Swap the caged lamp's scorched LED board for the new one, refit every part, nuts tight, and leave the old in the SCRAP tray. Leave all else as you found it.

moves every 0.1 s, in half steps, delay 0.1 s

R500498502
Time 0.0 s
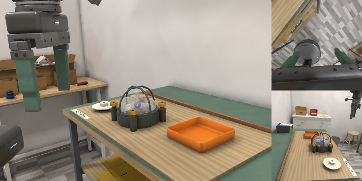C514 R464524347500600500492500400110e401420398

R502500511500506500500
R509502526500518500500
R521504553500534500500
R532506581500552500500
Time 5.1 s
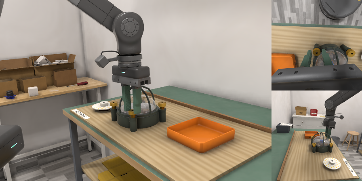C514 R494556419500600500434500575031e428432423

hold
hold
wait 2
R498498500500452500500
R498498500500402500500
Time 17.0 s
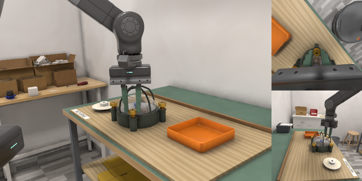C514 R494556419500600500401500483023e428432423

R498498500500382500500
R498498500500382500500
R498498500500384500500
R496498499500384500500
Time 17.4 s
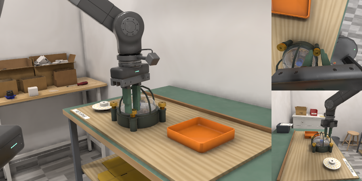C514 R494556419500600500450500413023e428432423

R496498499500382500500
R496498499500382500500
R496498499500382500500
R496498499500382500500
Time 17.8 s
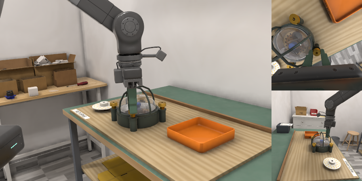C514 R494555420500600500536500407023e428432423

R496498499500384500500
R496498497500384500500
R496498497500382500500
R498498498498382500500
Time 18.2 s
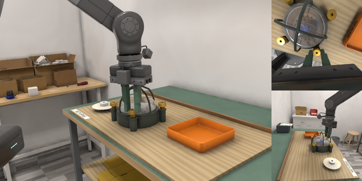C514 R494555420500600501591500458023e428432423

R498498498498384500500
R498498498500392500510
R498498498500432500508
hold
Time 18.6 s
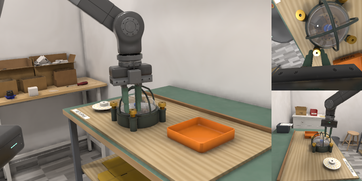C514 R494555419500600500592500540032e428432423

R498498500500496500500
hold
R498498500
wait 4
R498490500498550500500
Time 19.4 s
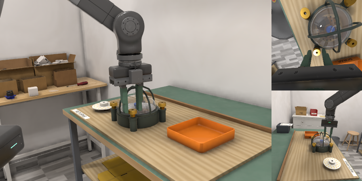C514 R494555419500600500591500541031e428432423

R498484500498598500500
R498484500500614498500
R498488500500616498500
R498494500500618500500
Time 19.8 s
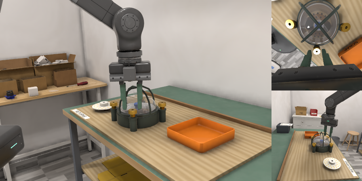C514 R494553419500600500597500474031e426430423

R498498500500618500500
R498500500500616500500
R498498500502616500500
R498498500502616500500
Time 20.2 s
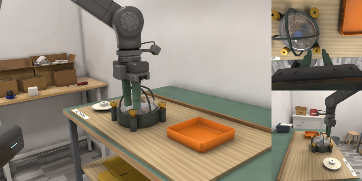C514 R494552419500600499551499414031e426431423

R498498500500618500500
R498498500500618500500
R498498500500616500500
R498500500500616500500
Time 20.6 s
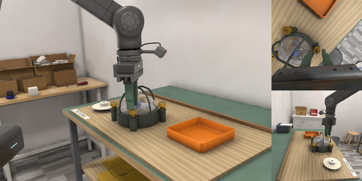C514 R494552419500600500466500406031e426431423

R498500500500616500500
R496498499500618500500
R496498499500618498500
R498502500500616498500
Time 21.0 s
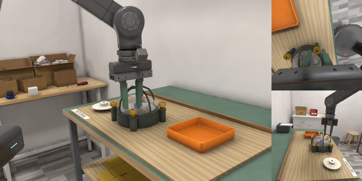C514 R494552419500600500402500478031e426430423

R498506500500616500500
R498512500500616500500
R498514500500608500469
R498508500500568500500
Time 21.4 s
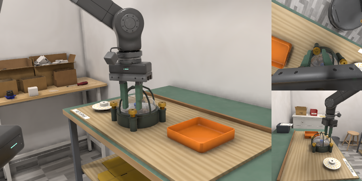C514 R494554419500600500414500552031e427431423

R500502500500524500500
hold
hold
R498498500500500498500
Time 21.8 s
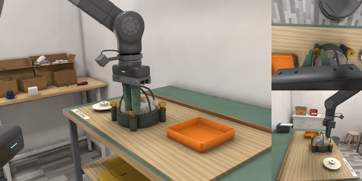C514 R494555419500600500434500575023e428432423

R498498500500492498500
R498498500500452500500
R498498500500408500500
R498498500500386500500
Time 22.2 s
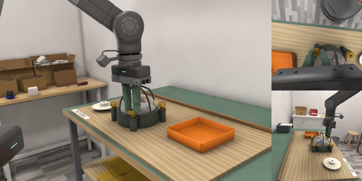C514 R494555419500600500417500556023e428432423

R498498500500384500500
R498498500500384500500
R498498500500382500500
R498498500500382500500
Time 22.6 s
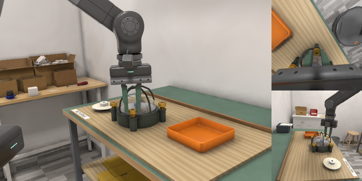C514 R494555419500600500401500483023e428432423

R498498500500384500500
R498498500500384500500
R498498500500382500500
R496498499500382500500
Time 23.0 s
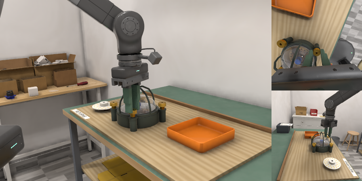C514 R494555419500600500460500408023e428432423

R496498499500384500500
R496498499500384500500
R496498499500382500500
R496498499500382500500
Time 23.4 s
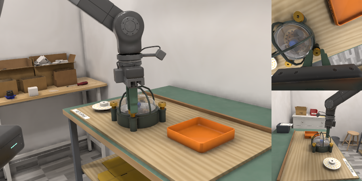C514 R494555420500600500546500411023e428432423

R496498499500384500500
R496498499500384500500
R498498498498382500500
R498498498498382500500
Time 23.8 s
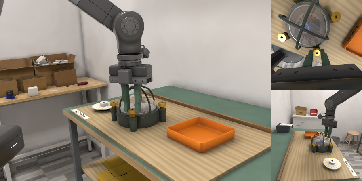C514 R494555420500600500598500479023e428432423

R498498498500392500510
R498498498500432500508
hold
hold
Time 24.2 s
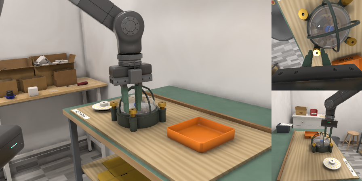C514 R494555419500600500591500541033e428432423

hold
hold
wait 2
R498492500500548500500
R498484500500598500500
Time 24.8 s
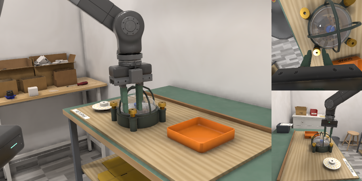C514 R494555419500600500593500537031e428431423

R498482500500614500500
R498488500500616500500
R498494500500618500500
R498498500500616500500
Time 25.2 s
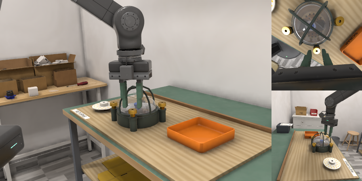C514 R494552419500600500588500453031e426431423

R496500499500616500500
R496500499500618500500
R498498500500618500500
R498498500500616500500
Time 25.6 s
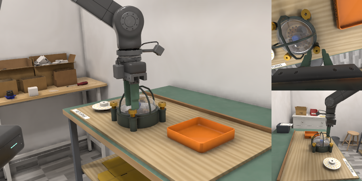C514 R494552419500600500531500405031e426431423

R498498500500616500500
R498498500500616500500
R498498500500616498500
R498500500500618498500
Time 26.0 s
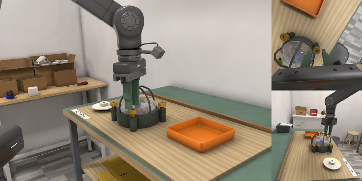C514 R494552419500600500437500422031e426430423

R498500500500618500500
R498500500500616500500
R498502500500616500500
R498506500500616500500
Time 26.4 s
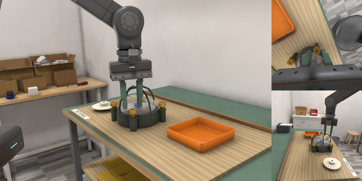C514 R494552419500600500400500499031e427431423

R498510500500616500500
R498514500500610498469
R498508500500568498500
R498502500500524500500
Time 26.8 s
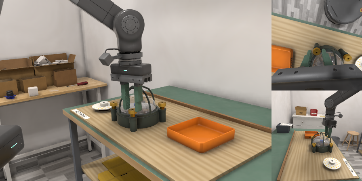C514 R494555419500600500426500568031e428431423

R498498500
hold
hold
R498498500500492500500
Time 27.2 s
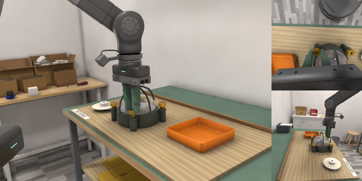C514 R494555419500600500434500575023e428432423

R498498500500450500500
R498498500500406500500
R498498500500388500500
R498498500500384500500
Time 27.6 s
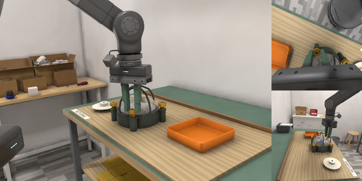C514 R494555419500600500404500527023e428432423

R498498500500382500500
R498498500500382500500
R498498500500384500500
R498498500500384500500
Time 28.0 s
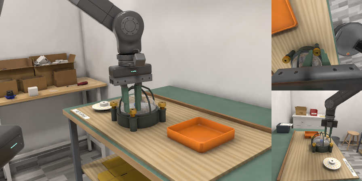C514 R494555419500600500418500442023e428432423

R498498500500384500500
R498498500500382500500
R498498500500382500500
R498498500500384500500
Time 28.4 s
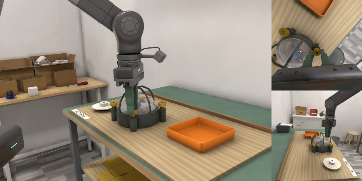C514 R494555419500600500493500400023e428432423

R498498500500384500500
R498498500500382500500
R498498500500382500500
R498498500498382500500
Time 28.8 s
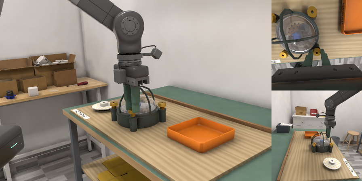C514 R494555419500600500572500431023e428432423

R498498500500384500500
R498498500500384500500
R498498500500382500500
R498498500500390500510
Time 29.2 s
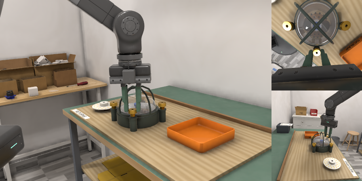C514 R494555420500600500600500501023e428432423

R498498500500432500508
hold
hold
R498498500500500498500
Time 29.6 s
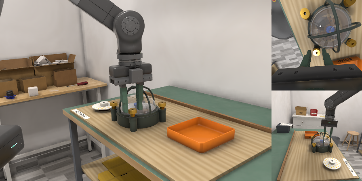C514 R494555420500600500591500541032e428432423

hold
R496498499500500500500
hold
hold
hold
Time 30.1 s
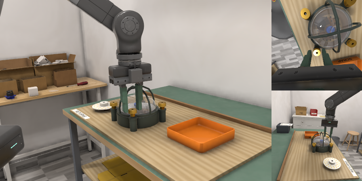C514 R494555420500600500591500542031e428431423

hold
R498492500500550500500
R498484500500598500500
R498484500500614500500
R498488500500616500500
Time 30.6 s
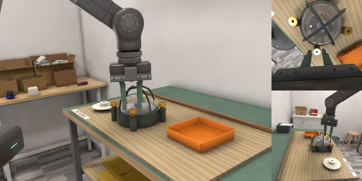C514 R494553420500600500600500496031e427431423

R498494500500618500500
R498496500500618500500
R498498500500616500500
R498500500500616500500
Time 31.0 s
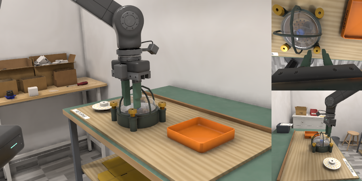C514 R494552420500600500560500420031e426430423

R498500500500616500500
R498498500500618500500
R498498498500618500500
R498500498500616498500
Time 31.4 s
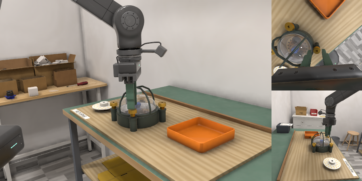C514 R494552419500600500466500406031e426430423

R498500500500616498500
R498498500500616500500
R498498500500616500500
R498500500500618500500
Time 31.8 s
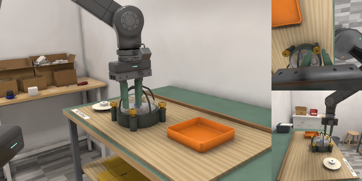C514 R494552419500600500406500466031e426431423

R498502500500618500500
R498506500500616498500
R498512500500616498500
R498514500500608500469
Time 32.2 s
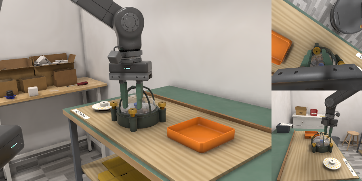C514 R494554419500600500414500552031e427431423

R498508500500568500500
R498500500500524498500
hold
R498498500500500500500
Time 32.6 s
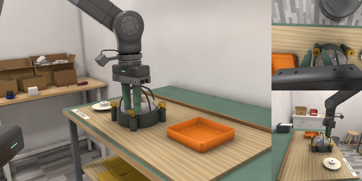C514 R494555419500600500434500575024e428431423

hold
R498498500500492500500
R498498500500450500500
R498498500500406500500
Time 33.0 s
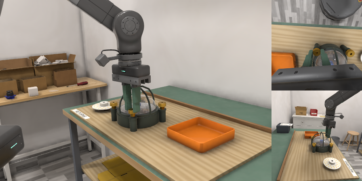C514 R494555419500600500429500570023e428432423

R498498500500386500500
R498498500500384500500
R498498500500384500500
R498498500500382500500
